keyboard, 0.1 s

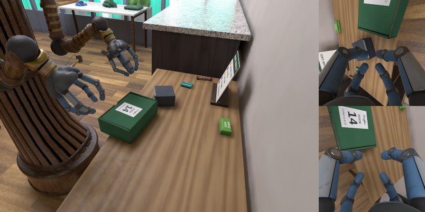R -247 445 588, 63 78 3, 20 -12 -97, 69, tips 0 -45 179, 45 0 179, 0 44 179, -45 0 179. L -141 474 944, 57 76 -31, -78 37 -51, 35, tips 0 27 179, 27 0 178, 0 -27 179, -27 0 178. Base. Camera 1465, 2 60 80, 100 -3 0

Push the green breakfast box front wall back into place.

L> a11 f10 s15 i1 z5
